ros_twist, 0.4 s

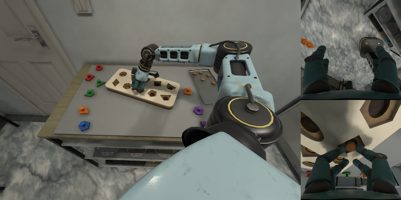R 515 -323 62, 21 31 -93, -82 58 0, 20, tips 18 -18 131, 19 18 131, -19 12 129, -19 -13 129. L 381 422 247, 0 0 -100, 0 -100 0, 112, tips 19 66 131, 19 -66 131, -19 -66 131, -19 66 131. Base. Head -43 51. Camera 107 -51 548, 46 -43 -78, -68 -73 0

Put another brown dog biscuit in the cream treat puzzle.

right_twist: {linear: {x: 0.000, y: 0.000, z: 0.000}, angular: {x: 0.00, y: 0.00, z: 0.00}}
right_gripper: {position: 0.030}
right_thumb: {thumb_x: 0.000, thumb_y: -0.010, thumb_z: 0.001}
right_index: {index_x: 0.000, index_y: 0.012, index_z: -0.001}
right_middle: {middle_x: 0.000, middle_y: 0.011, middle_z: -0.002}
right_ring: {ring_x: 0.000, ring_y: -0.010, ring_z: 0.000}
left_twist: {linear: {x: 0.000, y: 0.000, z: 0.000}, angular: {x: 0.00, y: 0.00, z: 0.00}}
left_gripper: {position: 0.112}
left_thumb: {thumb_x: 0.000, thumb_y: 0.000, thumb_z: 0.000}
left_index: {index_x: 0.000, index_y: 0.000, index_z: 0.000}
left_middle: {middle_x: 0.000, middle_y: 0.000, middle_z: 0.000}
left_ring: {ring_x: 0.000, ring_y: 0.000, ring_z: 0.000}
cmd_vel: {linear: {x: 0.000, y: 0.000}, angular: {z: 0.000}}
head: {pan: 0.00, tilt: 0.00}
